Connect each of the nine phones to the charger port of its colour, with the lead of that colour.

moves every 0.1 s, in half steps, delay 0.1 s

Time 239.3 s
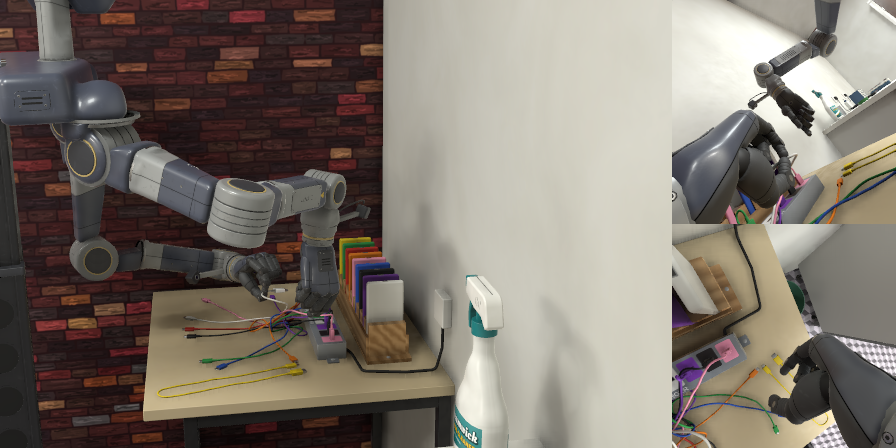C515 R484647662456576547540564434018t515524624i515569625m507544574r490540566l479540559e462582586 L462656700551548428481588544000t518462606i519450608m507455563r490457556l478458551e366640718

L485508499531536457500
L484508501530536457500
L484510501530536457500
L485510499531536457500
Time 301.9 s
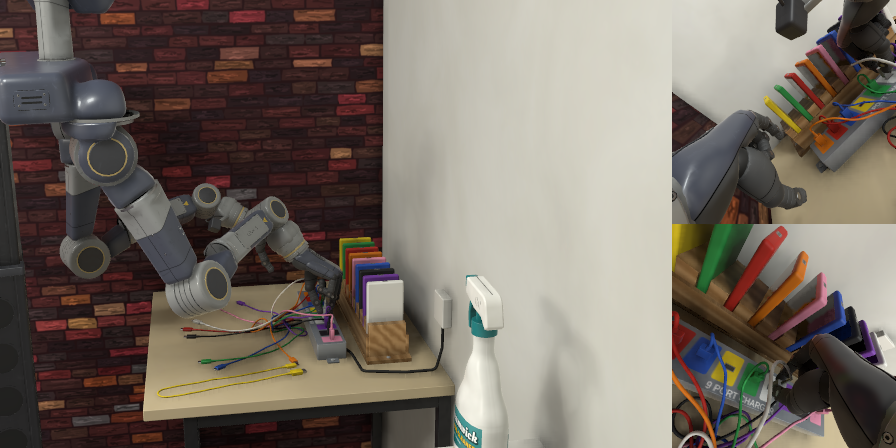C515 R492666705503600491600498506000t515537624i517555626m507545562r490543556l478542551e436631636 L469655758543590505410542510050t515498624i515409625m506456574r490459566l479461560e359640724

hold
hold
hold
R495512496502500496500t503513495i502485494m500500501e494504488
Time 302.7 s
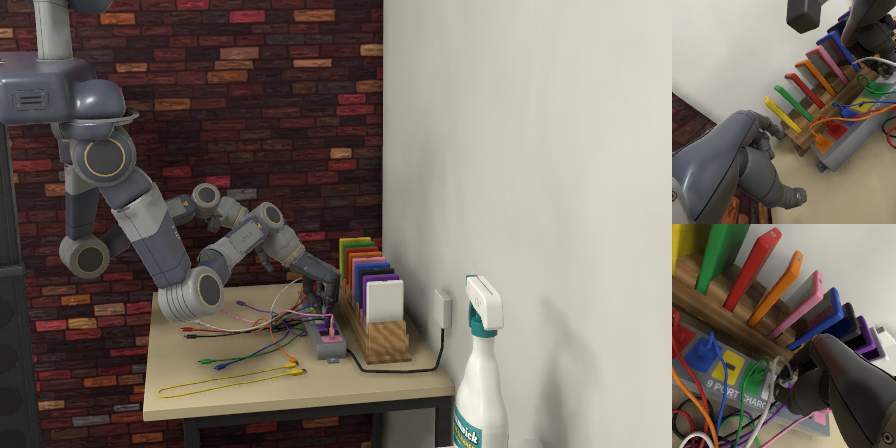C515 R492667705505600496600495506000t516538624i517554625m507545563r490543557l479541552e433632633 L468655758543590505410542510050t515498624i515409625m506456574r490459566l479461560e359640724

R490524502485500490500m500500499
R493526501486500498500t504528486
R499528497494500513500
R499524493505500507500
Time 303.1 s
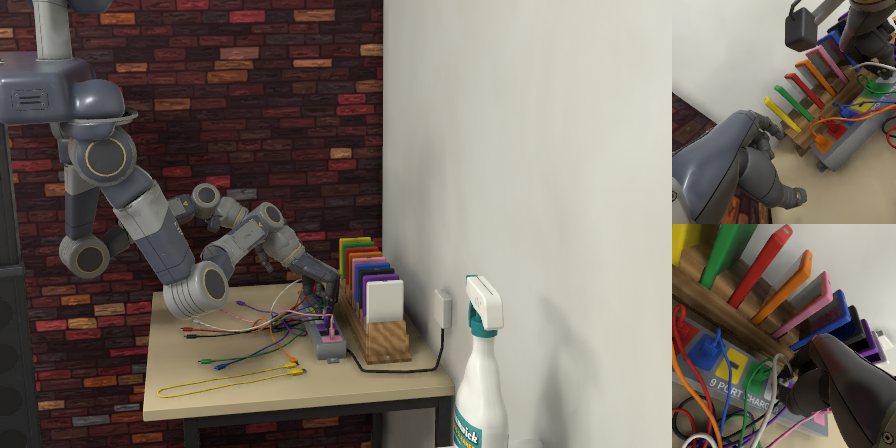C515 R492668705506599489600495506000t514539623i516555625m507545563r489543556l478541551e435631635 L468655758543590505410542510050t515498624i515409625m506456574r490459566l479461560e359640724

R494524488512500497500
hold
R495520496496502503500
R496512498491502505500
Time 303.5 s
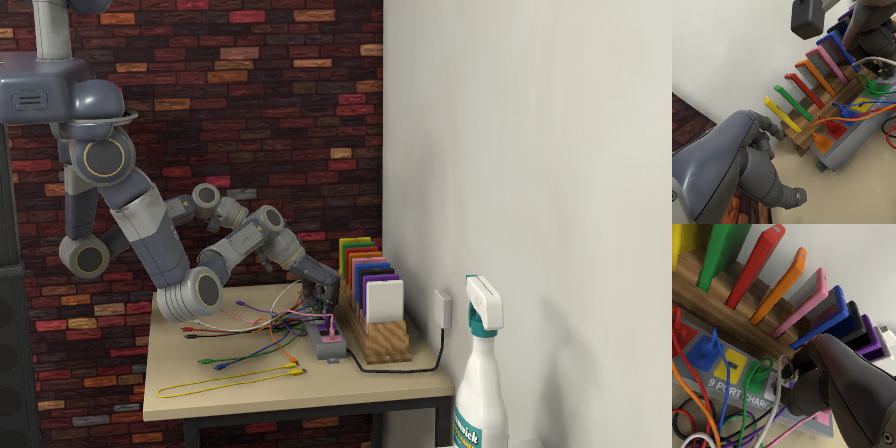C515 R492669705506600496600494506000t514539623i516554625m507545563r489543556l478541551e433632633 L468655758543590505410542510050t515498624i515409625m506456574r490459566l479461560e359640724

R497504496
R497498496
R497492496
R497492496
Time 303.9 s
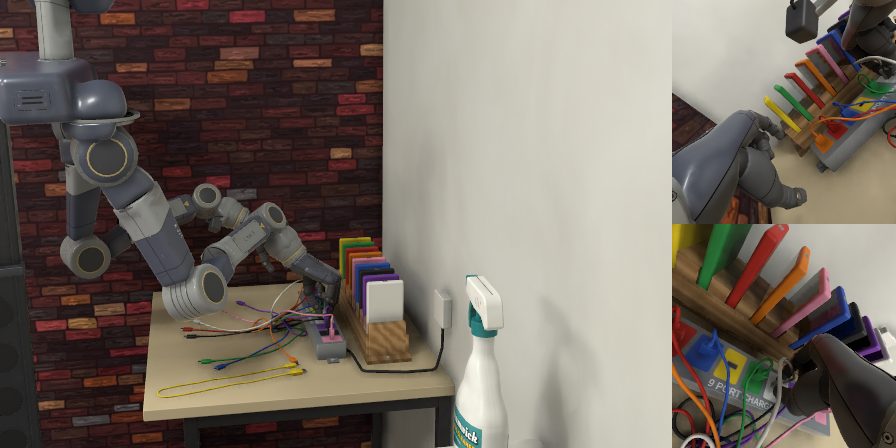C515 R492668705504600492600496505000t514538623i516554625m507545563r489543556l478541551e434632634 L469655758542590505410542510050t515498624i515409625m506456574r490459566l479461560e359640724

hold
hold
Rt502515495i503485494
Rt499500500i500499500
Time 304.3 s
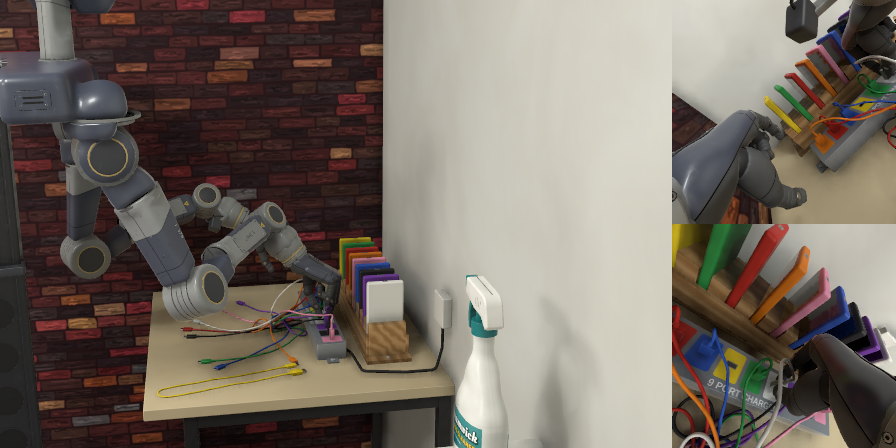C515 R492668705504600492600496505000t515538623i516554625m507545563r489543556l478541551e434632634 L469655758542590505410542510050t515498624i515409625m506456574r490459566l479461560e359640724

Rt500499500i500501500
R498490499t500498500i499502500
R498478499t500497499i499503499
R498464499t500493500i498507499m500500502r500499502l500499501
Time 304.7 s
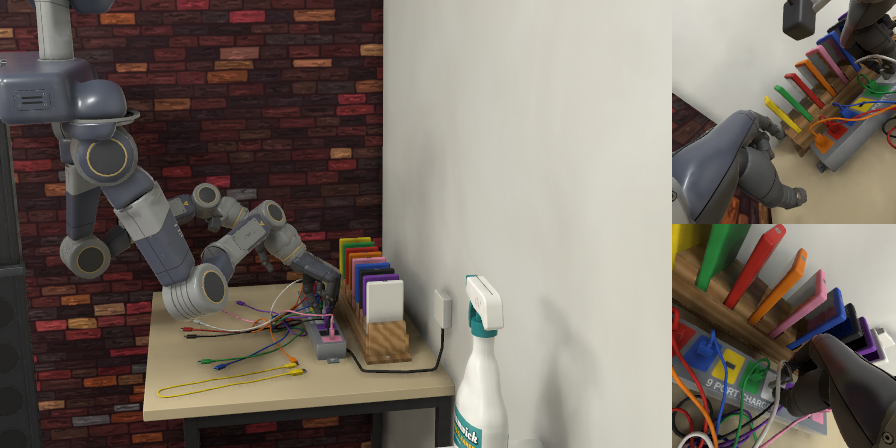C515 R492666705504600492600496505001t514535624i516557626m507545562r489543556l478541551e435631634 L469655758543590505410542510050t515498624i515409625m506456574r490459566l479461560e359640724

R498446499t501494500i499508499m500497504r500499504l501498505
R498434499i499505500m500500505e525484508
R498430499m500498506r500499506
R499434497t500500501m499500507l500500502
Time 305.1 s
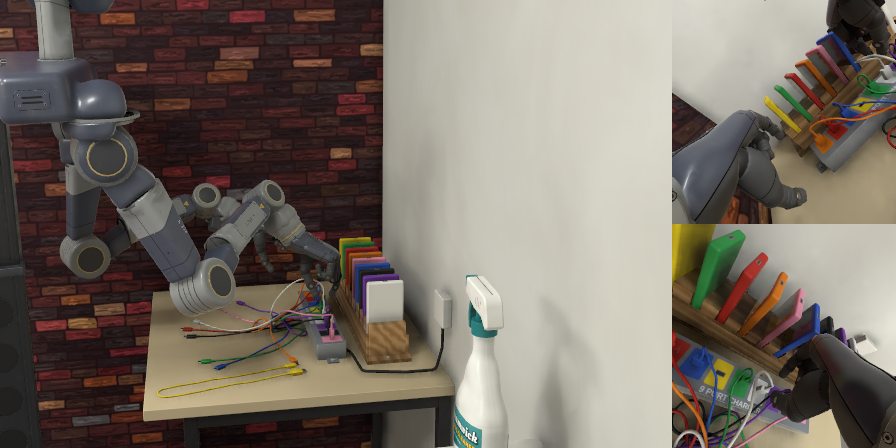C515 R491654705505600492600496505009t515530624i515565625m507544567r490542560l479539555e438629636 L469655758543590505410542510050t515498624i515409625m506456574r490459566l479461560e359640724

R499458497r500499504l500500502
R498486499m500501504r500499503
Rr500500502l501500502
Rr500500501
hold
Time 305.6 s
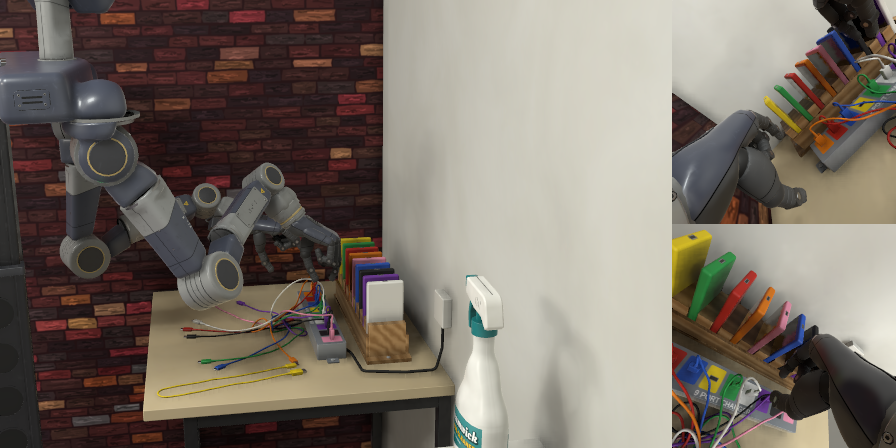C515 R491647705504600492600496505009t515530625i515564625m507543574r490540566l479539558e441627637 L469655758543590505410542510050t515498624i515409625m506456574r490459566l479461560e359640724

Rt500495501i500506502l500500501
Rt499483502i499519502
Rt500469501i500532500
Rt500465498i500534497
Rt501474496
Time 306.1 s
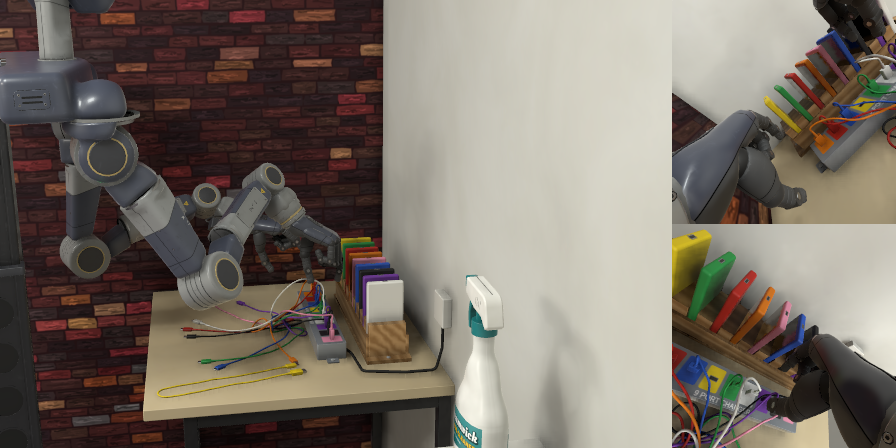C515 R492647705504600492600496505034t514514627i514582627m507544574r490540566l478539559e441627637 L469655758543590505410542510050t515498624i515409625m506456574r490459566l479461560e359640724

hold
hold
hold
hold
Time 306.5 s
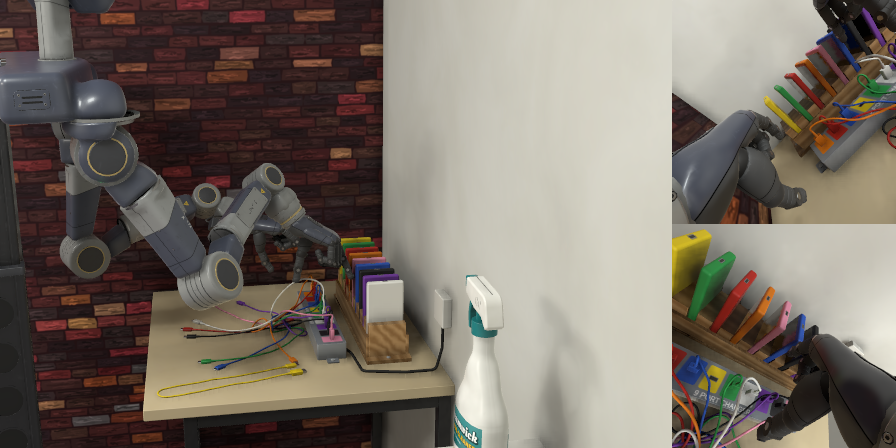C515 R492647705504600492600496505070t515489623i515605624m507544574r490540566l478539559e441627637 L469655758543590505410542510050t515498624i515409625m506456574r490459566l479461560e359640724

Lt500501500i500498500
Lt500506500i500494500
Lt500511499i500489499
Lt500512499i500488499
Lt500509499
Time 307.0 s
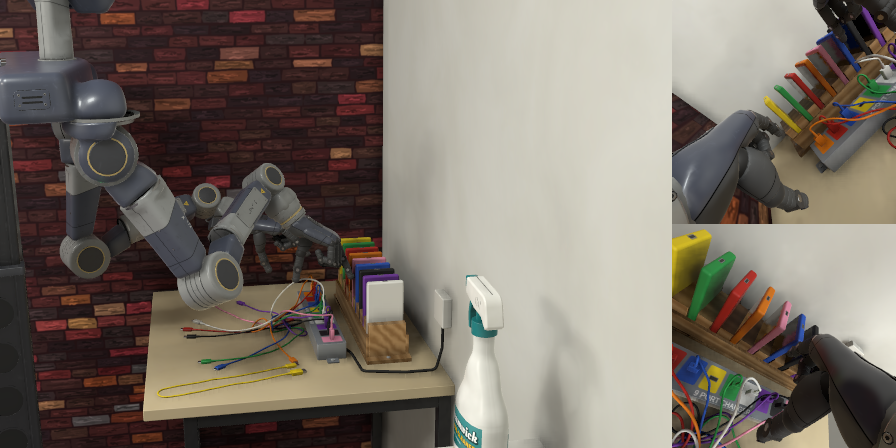C515 R492647705504600492600496505071t515488623i515605624m507544574r490540566l478539559e441627637 L469655758543590505410542510062t515505624i515400625m506456574r490459566l479461560e359640724

hold
hold
hold
R494492490502496501500t499504501i500498500 L504494495503502495500t500496501i500502501
R489488481501490503500t499515502i500490502 L511490492505506489500t500486501i500510501
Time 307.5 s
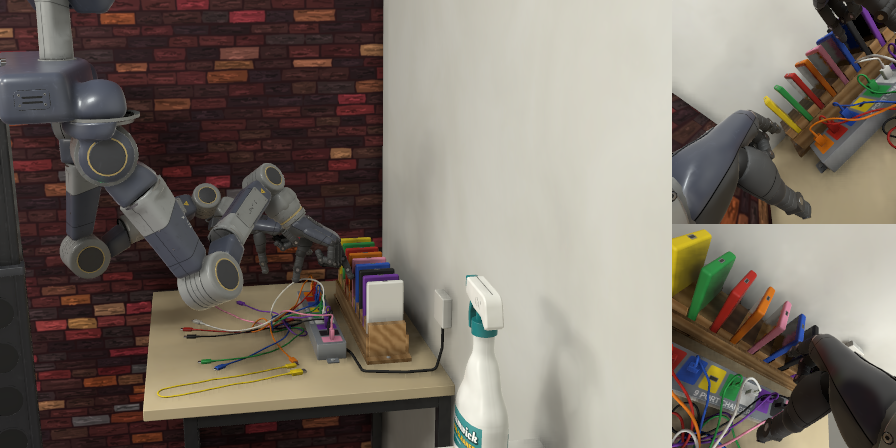C515 R492647705504600492600496505071t515488623i515605624m507544574r490540566l478539559e441627637 L469655758543590505410542510071t515512623i515396624m506456574r490459566l479461560e359640724

R482490467500482509500t500517498i500488501 L519488484511514477500t500485501i500512501
R477494456499474511500t500514495i500485495 L526486479516522466500t500487500i500513500
R476498453499470511500t500511489i500488492 L528486478518522462500t500489500i500511500
R475500455499468511500t501510485i501487483 L528486478518518462500t500487500i500512500
